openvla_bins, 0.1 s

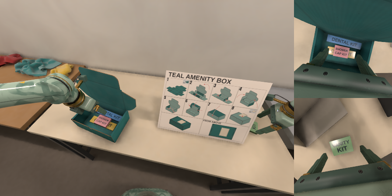R 577 129 564, -15 58 80, 58 -61 54, 103. L -241 52 520, 14 38 91, 93 28 -25, 86. Base. Head 0 49. Camera 1335, 0 -66 -75

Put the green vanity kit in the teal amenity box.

127 131 132 127 128 128 239 128 128 128 128 128 128 199 128 128 128 128 128
